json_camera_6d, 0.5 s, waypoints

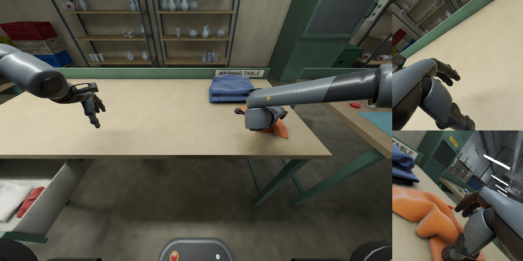R 335 -46 609, 37 39 85, 71 -70 1, 73, tips 17 3 124, 28 93 125, 6 93 124, -17 93 121. L -374 -55 500, -1 70 71, 37 66 -65, 80, tips 17 2 123, 28 -95 125, 6 -95 125, -17 -95 121. Base. Head 0 45. Camera 1239, 0 -71 -71
{"right": {"position": [0.335, -0.046, 0.609], "rotation": [-0.601, -0.597, 0.531, 0.711, -0.703, 0.014], "gripper": 0.073, "thumb": [0.017, 0.003, 0.124], "index": [0.028, 0.093, 0.125], "middle": [0.006, 0.093, 0.124], "ring": [-0.017, 0.093, 0.121]}, "left": {"position": [-0.374, -0.055, 0.500], "rotation": [0.930, -0.257, 0.262, 0.366, 0.662, -0.654], "gripper": 0.080, "thumb": [0.017, 0.002, 0.123], "index": [0.028, -0.095, 0.125], "middle": [0.006, -0.095, 0.125], "ring": [-0.017, -0.095, 0.121]}, "base": [0.000, 0.000, 0.000], "head": [0.002, 0.787]}

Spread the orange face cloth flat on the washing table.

{"right": {"position": [0.313, -0.034, 0.600], "rotation": [-0.601, -0.595, 0.533, 0.710, -0.705, 0.013], "gripper": 0.079, "thumb": [0.016, -0.003, 0.124], "index": [0.028, 0.093, 0.125], "middle": [0.006, 0.093, 0.124], "ring": [-0.017, 0.094, 0.121]}, "left": {"position": [-0.374, -0.055, 0.500], "rotation": [0.930, -0.257, 0.262, 0.366, 0.661, -0.654], "gripper": 0.080, "thumb": [0.017, 0.001, 0.123], "index": [0.028, -0.095, 0.125], "middle": [0.006, -0.095, 0.125], "ring": [-0.017, -0.096, 0.121]}, "base": [0.000, 0.000, 0.000], "head": [0.002, 0.786]}
